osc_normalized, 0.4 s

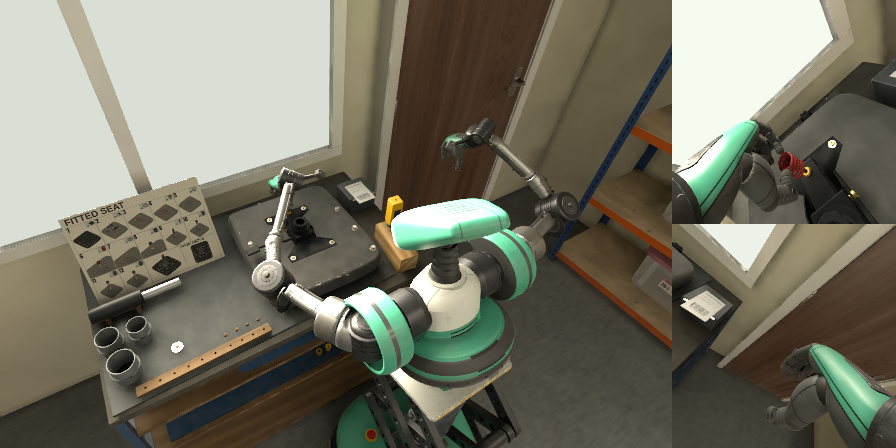R 497 -418 1052, 2 -14 -99, 99 -13 4, 55, tips 15 12 125, 21 82 126, 4 82 126, -13 83 122, -28 85 109. L 722 122 942, 9 0 -100, -99 15 -9, 14, tips 17 -26 107, 18 -66 108, 7 -44 67, -10 -42 60, -21 -41 54. Base. Camera -296 558 1914, 60 -38 -71, -52 -85 2

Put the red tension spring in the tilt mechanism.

[0.000, 0.000, 0.000, 0.000, 0.000, 0.000, -0.16, 0.000, 0.000, 0.000, 0.000, 0.000, 0.000, 0.000, 0.000, 0.000, 0.000, 0.000, 0.000, 0.000, 0.000, 0.000, -0.001, 0.001, -0.146, 0.000, 0.000, 0.000, 0.78, 0.000, 0.000, 0.000, 0.000, 0.000, 0.000, 0.000, 0.000, 0.000, 0.000, 0.000, 0.000, 0.000, 0.000, 0.000, 0.000, 0.000, 0.000]
